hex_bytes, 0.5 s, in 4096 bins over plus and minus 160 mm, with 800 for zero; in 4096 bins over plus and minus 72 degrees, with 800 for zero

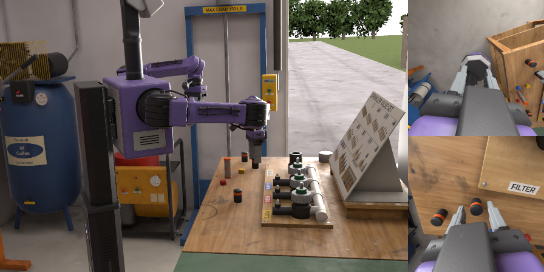R 186 518 1755, 0 100 0, 21 0 -98, 52. L -50 368 2012, 0 100 0, 79 0 -62, 41. Base. Camera 553, -1 23 97, 100 4 0

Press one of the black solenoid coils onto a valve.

8037FA85B80080080071A8008008008008008008F2800800800
